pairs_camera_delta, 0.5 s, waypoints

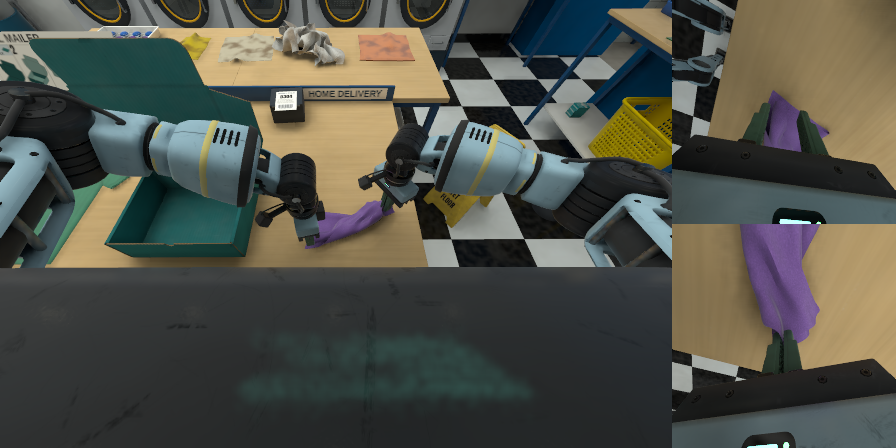R 142 -52 636, -1 49 87, -55 -73 41, 3. L -72 25 582, -1 50 87, -24 -84 49, 39. Base. Head 0 60. Camera 560, 0 -50 -87

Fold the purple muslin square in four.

R: position x=+0 y=+0 z=+0 grip=+1 | L: position x=+0 y=+5 z=+9 rotation rx=+0.0 ry=+0.1 rz=+0.1 | base forward=+0 left=+0 turn_left=+0.0
